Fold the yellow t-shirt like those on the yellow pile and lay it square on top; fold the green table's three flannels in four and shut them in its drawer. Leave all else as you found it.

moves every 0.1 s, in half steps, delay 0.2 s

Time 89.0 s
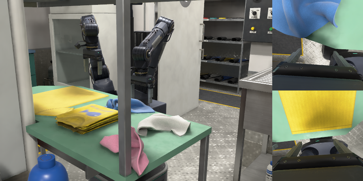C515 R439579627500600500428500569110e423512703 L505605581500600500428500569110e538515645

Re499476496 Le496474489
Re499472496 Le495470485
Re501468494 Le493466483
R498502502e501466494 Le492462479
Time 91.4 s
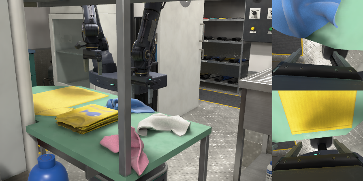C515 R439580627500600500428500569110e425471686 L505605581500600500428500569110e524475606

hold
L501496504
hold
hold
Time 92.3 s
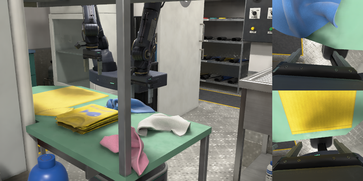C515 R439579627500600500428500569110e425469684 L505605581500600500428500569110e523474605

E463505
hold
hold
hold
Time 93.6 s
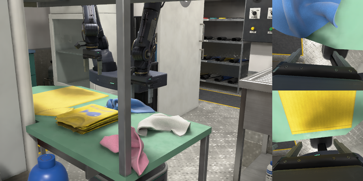C515 R439579627500600500428500569110e425469685 L505605581500600500428500569110e523474605

Re496526521 L501496502e514518538
Re496530521 Le515522539
Re497532523 Le515526544
Re497534523 Le515528544
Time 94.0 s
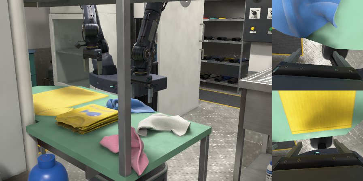C515 R439579627500600500428500569110e425476690 L505605581500600500428500569110e527479614

Re496536521 Le515530544
Re498536520 Le514534542
Re497536519 Le514534538
Re498532516 Le512530534
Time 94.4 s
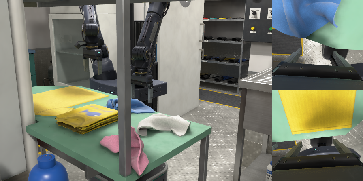C515 R439579627500600500428500569110e424483695 L505605581500600500428500569110e530485624

Re499530513 L499500503e510528528
Re498526510 Le508524523
R501502502e499520507 Le505520517
Re500514504 L501500502
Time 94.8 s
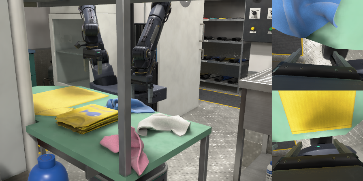C515 R439579627500600500428500569110e424490698 L505605581500600500428500569110e532492630

hold
hold
hold
hold
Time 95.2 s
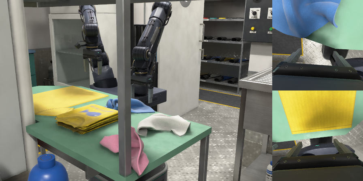C515 R439579627500600500428500569110e424492699 L505605581500600500428500569110e533494632

R503502501 L499486503
R504502500500500500493 L499470503
R507504497 L501456502
R509506496500500500487 L499448503
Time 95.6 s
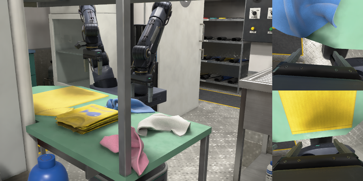C515 R440579627500600500428500569110e424492698 L505602581500600500428500569110e534493634

R511508495 L493442499
R513508494498498501493 L485442491500500500488
R516510491 L462452477
R516512491500500500493 L441470464500500500477
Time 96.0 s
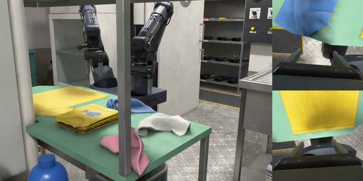C515 R442581625500600500428500569090e425492696 L503590580500600500428500569110e536494641

R516512491 L428480455
R516510491499500498492 L423484453500500500477
R516512491 L420484452
R516512491500498500493 L421484454498500501491
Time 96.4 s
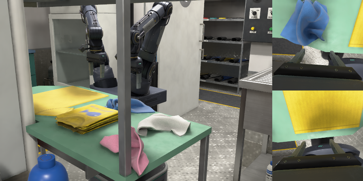C515 R446584623500600500427500569075e427493692 L489585571500600500428500569076e532494628

R518510492 L421490458
R518510492500500500492 L418496461500500500493
R516510491 L417504468
R517512493500498500493 L413510475498498501494
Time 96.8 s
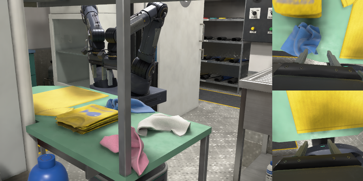C515 R449586621500600500427500568061e428494689 L473583562500600500428500569061e525496616

R517510493 L410514478
R516510491498500501493 L410514478498498501493
R516510491 L412514477
R517510493499498498494 L412514479499498503495
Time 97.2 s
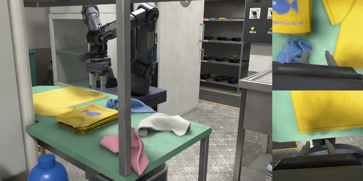C515 R452589618500600500426500568047e430495685 L454585556501600500427500569048e513500603

R517510493 L420512480
R515510494500500500495 L429510481498500501496
R513508494 L439510485500500500500
R509506496 L447508488
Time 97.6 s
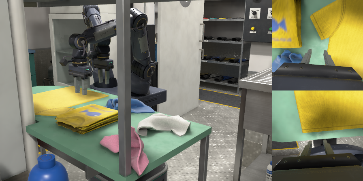C515 R456592616500600500426500567035e433496681 L433589550500600500426500568038e496509593

R506504498 L459504491
R506502499 L471502493498498501500
R504500500498498501500 L483502496
R501500502498498501497 L494500502498500501497
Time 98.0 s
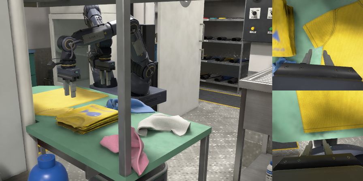C515 R458593615500600500426500567035e434497679 L424590548500600500426500567038e489513590

R499500503500500500500 L499498503500500500497
L499498503500500500500
hold
L502498504
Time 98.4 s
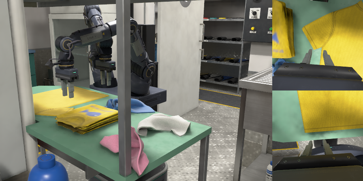C515 R458593614500600500426500567035e434497679 L423591547500600500426500567035e487514589

hold
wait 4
R500498504 L500496504
hold
hold
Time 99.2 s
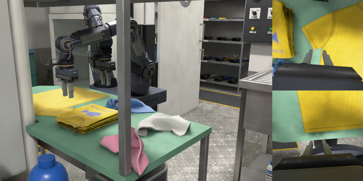C515 R458593614500600500426500567032e434497679 L423591548500600500426500567035e487514590

hold
B501501500
B508505500
R501498502 B520512500
B530517500
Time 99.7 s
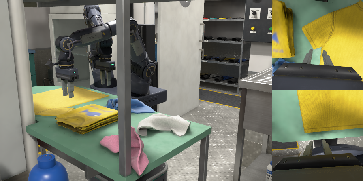C515 R458593614500600500426500567032e434497678 L423590548500600500426500567035e486514588

B529517501
B521512501
hold
hold
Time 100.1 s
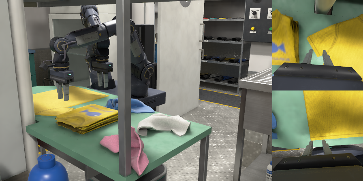C515 R455593600500600500426500567032e431497665 L420591533500600500426500567035e483514575

hold
hold
hold
hold
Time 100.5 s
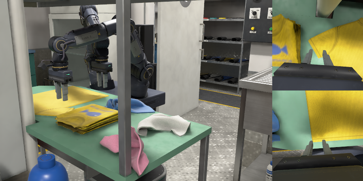C515 R455593601500600500426500567032e431497665 L420590534500600500426500567035e484514575

hold
R499506503 L500508504
R499514503 L500518504
R499522503 L501528502
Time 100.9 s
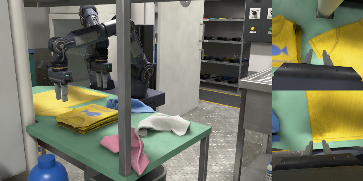C515 R455593600500600500426500567032e431497665 L420591533500600500426500567035e483514575

R499526503 L500532504
R499530503 L500534504
R500528504 L500532504
R500524504 L500528504
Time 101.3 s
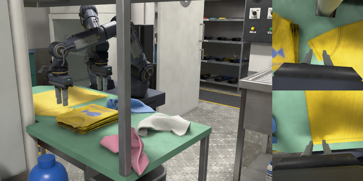C515 R454598600500600500426500567032e431498662 L419597534500600500426500567035e482515574

R499516503 L500520504
R499508503 L502510504
L501502502
hold
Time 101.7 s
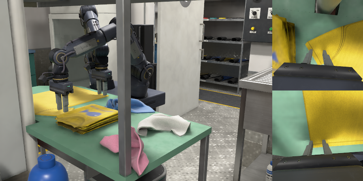C515 R454603600500600500426500567032e432499660 L419603534500600500426500567035e482517573

hold
hold
R501500502 L499502503
R501504502 L499504503
R501506502 L501504502
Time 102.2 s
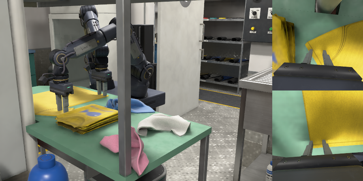C515 R454603600500600500426500567032e432499660 L419603534500600500426500567035e482517573

R500504504 L501504502
R500504504 L502506504
R499504503 L502506504
R499506503 L501506502
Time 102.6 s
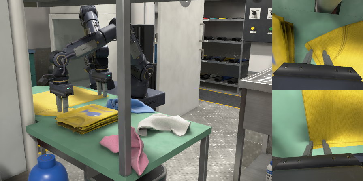C515 R454605600500600500426500567032e432499660 L419605534500600500426500567035e481517573

R499506503500500500496 L501506502500502500495
R499504503
L500504504
hold
hold
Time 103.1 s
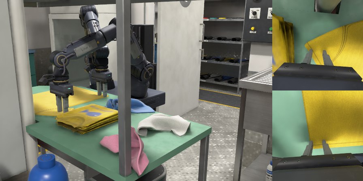C515 R454605600500600500426500567032e432500659 L419605534500600499426500567032e481517573

hold
hold
hold
R499502503500500500496 L499504503502500499497
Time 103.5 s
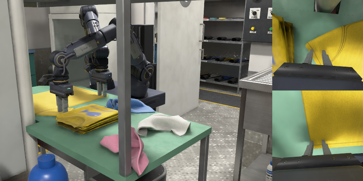C515 R454605600500600500426500567028e432500659 L419605534500600499426500567030e481517573

L500504504
R498504505500500500497 L498504505500500500492
R496504506 L496504506
R496504506500500500497 L497504508500500500492
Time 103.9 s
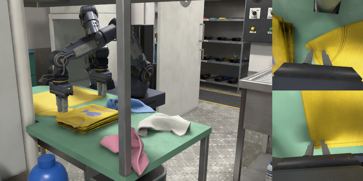C515 R454605600500600500426500567022e432500660 L419605534500600500426500567030e481517573

R496504506
R496504506500500500497 L498504505500500500497
R496504506 L496504506
R496504506500500500496 L496504506502500499497
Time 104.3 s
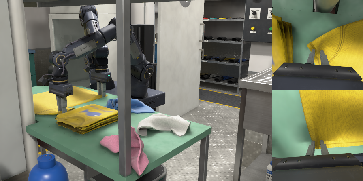C515 R453605601500600500426500567016e431499660 L419605535500600499426500567016e481517573

R496504506 L497504508
R496504506500500500497 L497504508500500500497
hold
R496504506500500500497 L496504506500500500497
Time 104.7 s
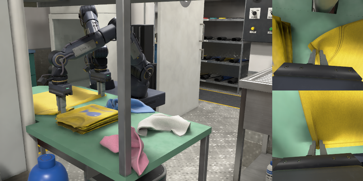C515 R453605602500600500426500567009e431499661 L418605535500600500426500567011e480517573

R496504506 L496504506
R496504506 L496504506500500500497
R496504506 L497504508
R496504506 L497504508
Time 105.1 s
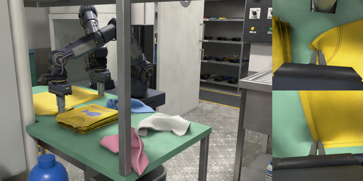C515 R452605602500600500426500567005e431499661 L417605536500600500426500567006e480517573

R496504506500500500490
L498506505
L498504505
hold
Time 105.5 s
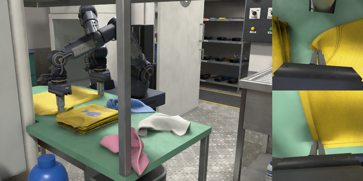C515 R452605603500600499426500567004e430499661 L417605536500600499426500567004e480517573

hold
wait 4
R497500503499502498500 L497496503
R495498504 L496488502501500497500
R495492504496500495500 L494476502498500494500
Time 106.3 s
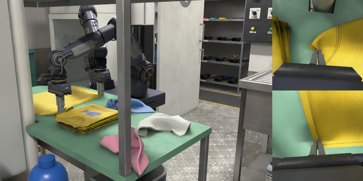C515 R452605603501600499426501567004e430498662 L417604536500600500426500567004e480517573

R497488503495500493500 L494466507495500493500
R496484506492500492500 L491458510492500492500
R496484506492500491500 L490456513492500492500
R493482509491500489500 L484454518492500491500
